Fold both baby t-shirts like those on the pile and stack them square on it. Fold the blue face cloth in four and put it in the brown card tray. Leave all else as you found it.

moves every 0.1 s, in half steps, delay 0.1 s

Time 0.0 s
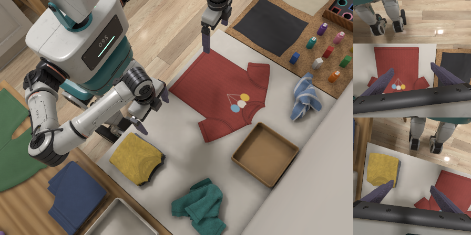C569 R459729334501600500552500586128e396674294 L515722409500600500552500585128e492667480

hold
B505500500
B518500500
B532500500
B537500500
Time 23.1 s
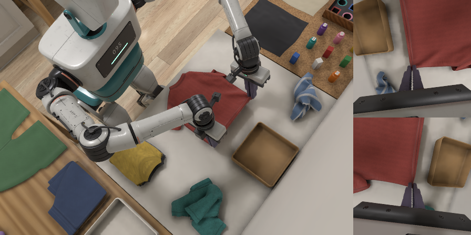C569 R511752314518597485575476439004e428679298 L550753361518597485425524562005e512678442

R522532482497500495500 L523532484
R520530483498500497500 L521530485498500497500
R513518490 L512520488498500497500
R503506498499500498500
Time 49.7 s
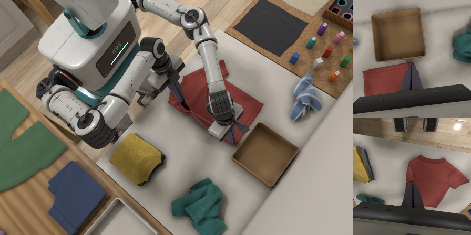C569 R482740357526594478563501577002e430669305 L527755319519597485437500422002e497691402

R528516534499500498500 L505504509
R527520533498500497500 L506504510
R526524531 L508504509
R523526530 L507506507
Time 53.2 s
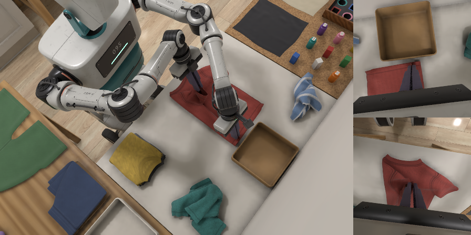C569 R498758375529593476563500577008e446679326 L531760324519597485437500422003e502693407

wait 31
R500500500500500500508 L500500500500500500508
hold
hold
hold
hold
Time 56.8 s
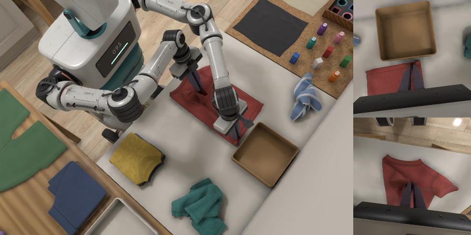C569 R498758375529593476563500577008e446679326 L531760324519597485437500422008e502693407

hold
R500500500500500500508 L500498500500500500508
R502500499
hold
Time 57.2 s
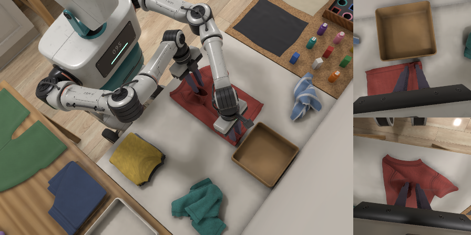C569 R498758375529593476563500577024e446679326 L531760324519597485437500422024e502693407

hold
R502500503 L503500501
R508500509 L507500507
R515500517 L511502514
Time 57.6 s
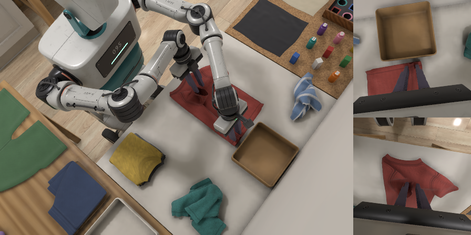C569 R498758375529593476563500577024e446679326 L531759324519597485437500422024e502693407

R522502524 L517500520
R524502523 L519500523
R519500519 L519500523
R510492513 L515490521
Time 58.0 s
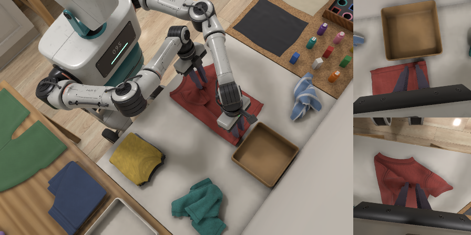C569 R502759379528593476563501577024e448681331 L534759327519597485437500422024e504692411

R501476506 L511474517
R491456501 L507452515
R483436496 L504434514
R486442497 L502440511
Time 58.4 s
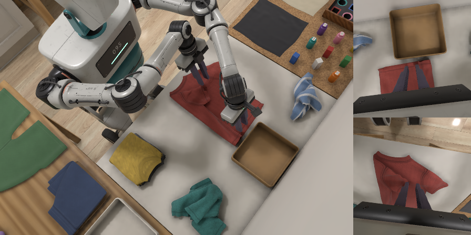C569 R503754382529593476563500577024e448679333 L537754332519597485437500422024e506689415

R492472498 L500470504
hold
hold
hold
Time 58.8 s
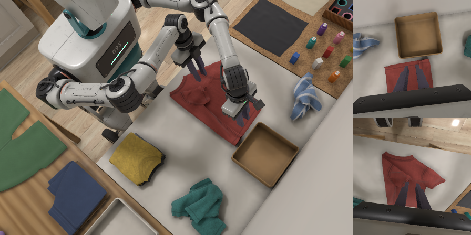C569 R501746381529593476563500577024e446675332 L538746333519597485437500422024e506686416

R484494477506514499503 L516494523503514501503
R467486454510528496505 L533488546506530499506
R462484446511532495500 L537484552508534497500
R463484448511532498508 L533484553508534497508
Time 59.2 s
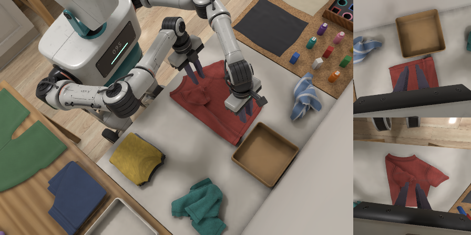C569 R498745378528593477569497572024e444673326 L540745337518597485431501427024e507685420

R467486450512532500500 L532484551508534497500
R469486453511532498500 L530486552508532497503
R474486455511532498500 L528486549506532499500
R479488459511532498505 L524488546506532499503
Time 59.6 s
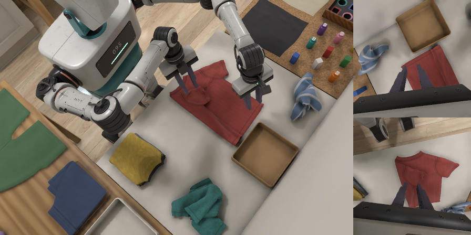C569 R491742366525595479584490553032e437672314 L548742348516598486415507448035e511684429

R482492464511534498500 L520490544508534497500
R488492470511534498503 L517492539508534497500
R495494477512532497500e481496481 L514494534508532497500
R501496483512532497500 L510498531508532497500
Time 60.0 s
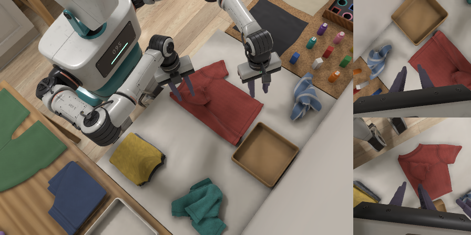C569 R486739357521596481595484526040e432671306 L553739359514598487404511475038e512684435

R506498487510530496500 L505498530508534497500
R513500490510528494500 L502498529506534499503
R516500492509526492500 L499500529505532497500
R520500490509526492500 L499502529505532497500
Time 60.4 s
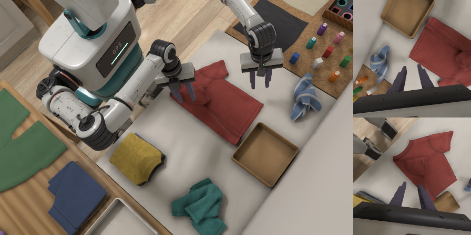C569 R487738354521597485598479502040e429671303 L554738366513599489401513501038e513684440

R523500491509528492500 L497500530505534497500
R527500490509528492500 L493500530506534499500
R529500489509528492500 L491500531506532499500
R530502488509528492500 L489500532503532498500
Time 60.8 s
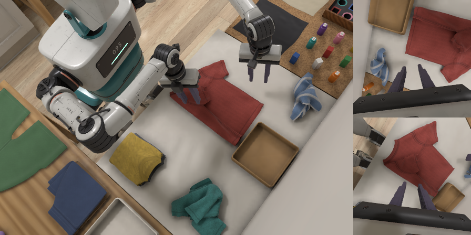C569 R492738352524596487594474480040e429672302 L553738373513599489405515527041e514685447

R533502489509526492500 L488500531503534498500
R535500492509526492500 L486500530505534497500e498492534
R537500491509528492500 L486500530506532499500e497494533
R537500491509528492500 L484500531506532499500
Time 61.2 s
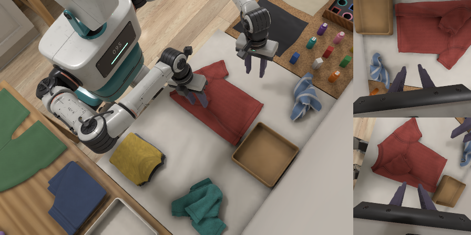C569 R499738350527596489586471459040e430674302 L551738379512599489415516550041e514684455

R537500491509528492500 L483502529504534500500
R539500490508528490500 L483500529503534498500
R540500492508526490500 L482500528505532497500
R538500493509526492500 L481500526506532499500
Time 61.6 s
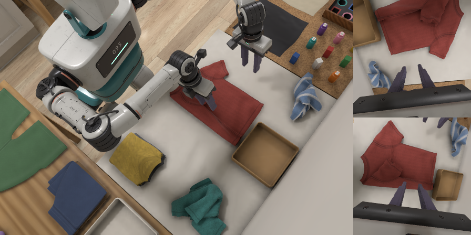C569 R508738347530595489573470439040e432675304 L547738386511599490431515571041e514685463

R536500494509528492500 L481500523506534499500
R537500496509528492500 L481500523505534497500
R536500497509526492500 L480500522503532498500
R536500497508526490500 L481500519504532500500
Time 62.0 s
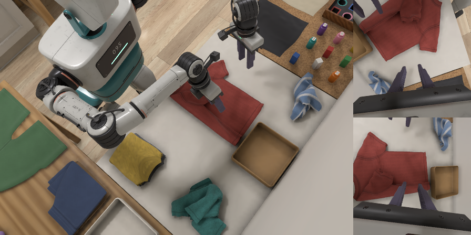C569 R516738346533594489557471423040e435677307 L543738392511599491452514587041e513686468

R534502498510526489500 L480502517505534497500
R533502501510524489500 L480504517505534497500
R534504502510524489500 L481506514505532497500
R536508506510524489500 L481508514502532496500
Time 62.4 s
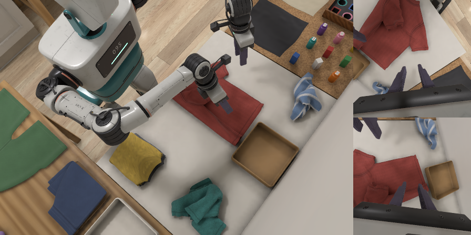C569 R524739346538592489538474412040e437678309 L539739396511599491476512596041e512687473

R537510507510524486500 L482512516502534496500
R539512509510524486500 L482514516505534497500
R540516511510522489500 L481516514505532497500
R540518511510522489500 L481520514502532496500e492502521
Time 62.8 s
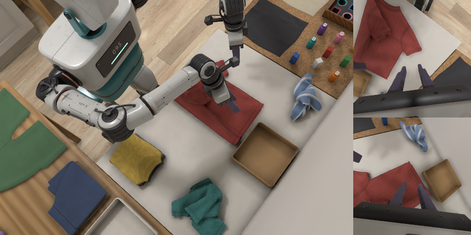C569 R532741347544589489519479404040e440681313 L534741399512599491502509600041e511689477

R541518512510524489500 L481522514502534496500
R542518514510524486500 L481520514504534495500
R543522516510524486500 L481522514505534497500
R544524518510524489500 L480524513503532498500
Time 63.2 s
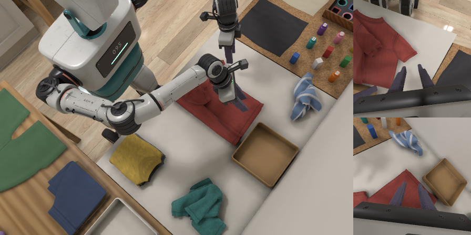C569 R541745350549586487500485401040e444685318 L530746402513599490527506596041e509690482

R545522519510524489500 L480526513502532496500
R543524520509524488500 L480526513504534495500
R543524520509524488500 L479526511505534497500
R542522519510520489500 L482524509503530498500
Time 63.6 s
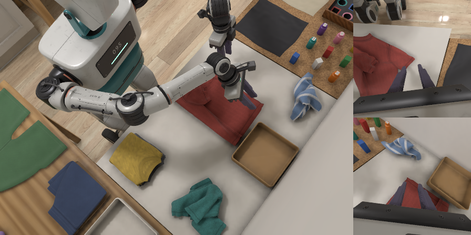C569 R550749354553584485483493402040e449690328 L526750405514599489548503588041e508693486

R525514510507512493500 L490516506502518499500
R508504502502504496500
hold
L500500500500500500500
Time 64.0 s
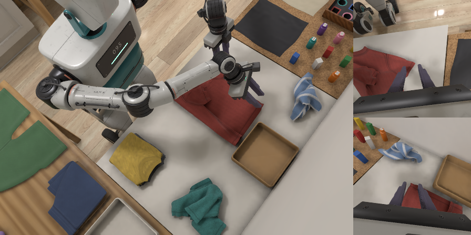C569 R556753357556581483470500405040e452694335 L523755406513599489563500577041e507694488

R500502500 L500502500
R499512503 L500512500
R500522504 L502522499
R501526506 L503524498
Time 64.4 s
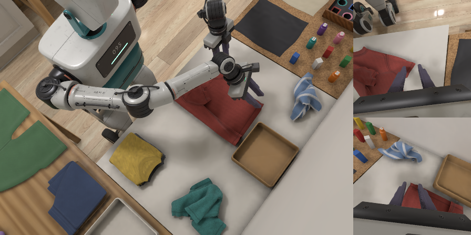C569 R556754357556581483470500404040e452695335 L523756406513599489563500577041e507695488

R502522503 L502522499
R500518500 L500518500
R500516500 L500516500
R500514500 L500512500
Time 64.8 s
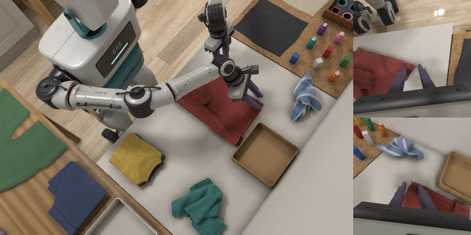C569 R557759358556581483471500404040e452697336 L524761406513599489563500577041e508696488

R500510500e502514499 L500510500
hold
hold
hold
